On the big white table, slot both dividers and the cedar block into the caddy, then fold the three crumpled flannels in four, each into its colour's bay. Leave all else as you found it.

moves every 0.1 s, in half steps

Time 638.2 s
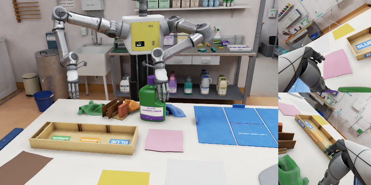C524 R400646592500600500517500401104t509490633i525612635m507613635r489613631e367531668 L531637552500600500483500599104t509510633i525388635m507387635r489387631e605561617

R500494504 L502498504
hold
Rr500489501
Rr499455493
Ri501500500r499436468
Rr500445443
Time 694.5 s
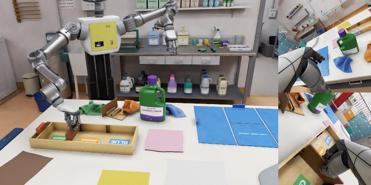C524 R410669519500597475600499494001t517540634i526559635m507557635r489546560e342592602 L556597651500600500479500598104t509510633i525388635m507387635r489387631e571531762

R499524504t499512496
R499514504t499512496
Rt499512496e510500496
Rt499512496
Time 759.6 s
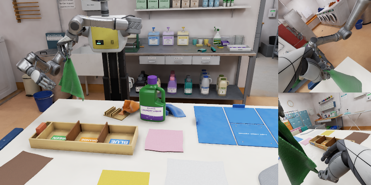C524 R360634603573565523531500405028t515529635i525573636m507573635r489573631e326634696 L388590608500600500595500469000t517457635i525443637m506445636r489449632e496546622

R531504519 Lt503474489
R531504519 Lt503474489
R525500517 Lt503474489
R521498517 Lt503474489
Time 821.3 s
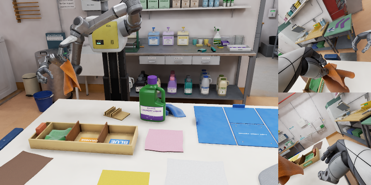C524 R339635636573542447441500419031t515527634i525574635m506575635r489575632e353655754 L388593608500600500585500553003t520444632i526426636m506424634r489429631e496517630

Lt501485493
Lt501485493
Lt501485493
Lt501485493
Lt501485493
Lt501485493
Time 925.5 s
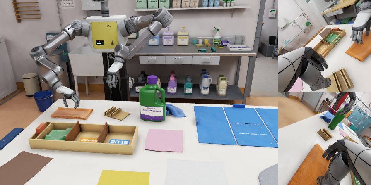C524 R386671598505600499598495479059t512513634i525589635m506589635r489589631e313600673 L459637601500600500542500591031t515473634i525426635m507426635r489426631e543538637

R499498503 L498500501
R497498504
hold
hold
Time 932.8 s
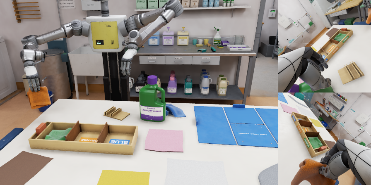C524 R340634583503600491542491410001t516537635i526552635m507556636r489552631e293581691 L482616601500600500540500591031t515473634i525426635m507426635r489426631e564525661

R413498474496540502500t503524491 L530472502e521500530
R416498475496540502500t503524492 L531474504
R416498475496538500500t503524492i494488495 L530472502500498500500
R416498475497540499500t503524492e507508492 L530472502
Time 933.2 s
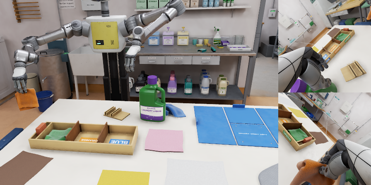C524 R320634576500599489512489401001t516537635i525553635m507556636r489552631e293583692 L489610601500600500540500592031t515473634i525426635m507426635r489426631e568524668

R413498474498540501500t503524491m498490495 L530474502
R415498473498540501500t503524491i497486494 L531474504e517502527
R417500472496540502500t503524491 L531474504e517506527
R415498473496540502500t503524491m500491496 L531472504
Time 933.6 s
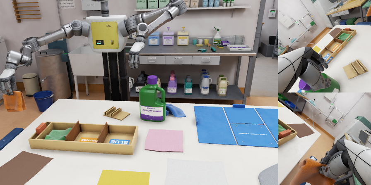C524 R302634570497599488483488402000t516537635i526552635m505554636r489552631e295585690 L496605601500600500540500592031t515473634i525426635m507426635r489426631e573524675

R415498473498540501500t503524491 L530472502
R416498475498540501500t503524491 L530472502
R420498475496538502500t503524491 L529474503500498500500
R423498476496536502500t503524491 L529476503
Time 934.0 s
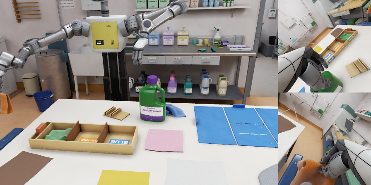C524 R284634564494599488457487411000t516537635i527552635m506555636r489552631e299586684 L502600601499600500539500592031t515473634i525426635m507426635r489426631e575523682

R439498480498528501500t503524491 L522480504
R459496488498520501500t503524491 L515486503
R481498494t503524491 L508492502
R493496499499504503500t503524491 L504496503
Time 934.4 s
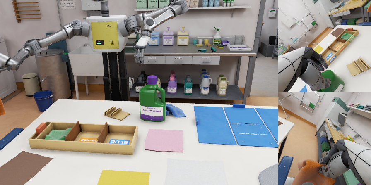C524 R277634562493599488447486417000t516537635i527552635m506555637r489552631e303587678 L504598601499600500539500592031t515473634i525426635m507426635r489426631e577524685

R501498502t503524491
R502498504t503524491 L501498502
Rt503524491
Rt503524491
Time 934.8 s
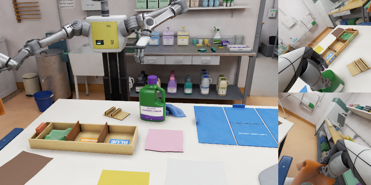C524 R277634562492599488446486417000t516537635i527552635m506555637r489552631e303587678 L505598601500600500539500592031t515473634i525426635m507426635r489426631e577524685

Rt503524491
Rt503524491 B501501501
Rt503524491 B504507508
Rt503524491 B509518519
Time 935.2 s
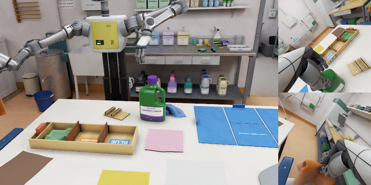C524 R280634559493599488448486416000t516537635i527552635m506555637r489552631e304587677 L507597601500600500537500593031t515473634i525426635m507426635r489426631e578524685

Rt503524491 L507502501500500500500 B515530531
Rt503524491 B521541541
Rt503524491 L518506496 B525550550
Rt503524491 B527556556
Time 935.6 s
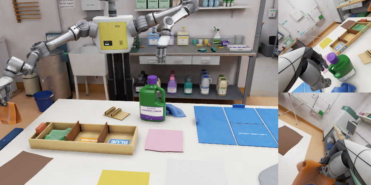C524 R322634529494599487459486410000t516537635i527552635m506554636r489552631e328587652 L543598599500600500526500597031t515473634i525426635m507426635r489426631e599524692

Rt503524491 B528559560
Rt503524491 B529560561
Rt503524491 B528559560
Rt503524491 B526554555
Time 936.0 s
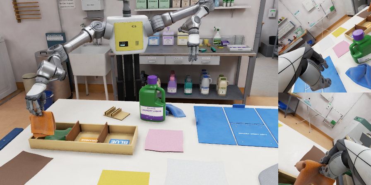C524 R384634498496599487474486404000t516537635i527552635m506554636r489552631e368587621 L590598605500600500509500600031t515473634i525426635m507426635r489426631e629524706

Rt503524491 B523547548
Rt503524491 B519539540
Rt503524491 B514528529
Rt503524491 B508516517
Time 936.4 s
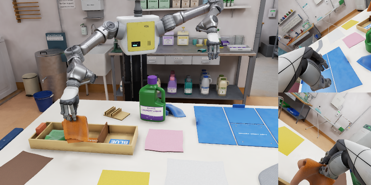C524 R426634485497599486485486402000t516537635i527552635m506554636r489552631e399587604 L619598613499600500498500600031t515473634i525426635m507426635r489426631e648524719

Rt503524491
Rt503524491
Rt503524491
Rt503524491
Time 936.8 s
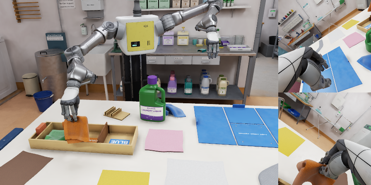C524 R424634485498599486485486402000t516537635i527552635m506554636r489552631e402587602 L616597614500600500498500600031t515473634i525426635m507426635r489426631e650524720

Rt503524491
Rt503524491
Rt503524491
Rt503524491
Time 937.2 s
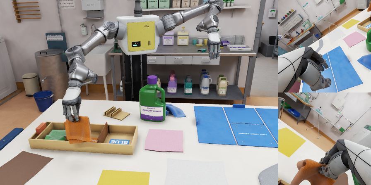C524 R426634485497599486485486402000t516537635i527552635m506554636r489552631e403587602 L618598614500600500498500600031t515473634i525426635m507426635r489426631e650524720

Rt503524491
Rt503524491
Rt503524491
Rt503524491
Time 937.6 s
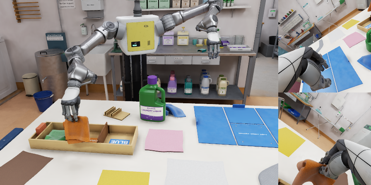C524 R425634485498599486485486402000t516537635i527552635m506554636r489552631e402587602 L618598614500600500498500600031t515473634i525426635m507426635r489426631e650524720

Rt503524491
Rt503524491
Rt503524491
Rt503524491
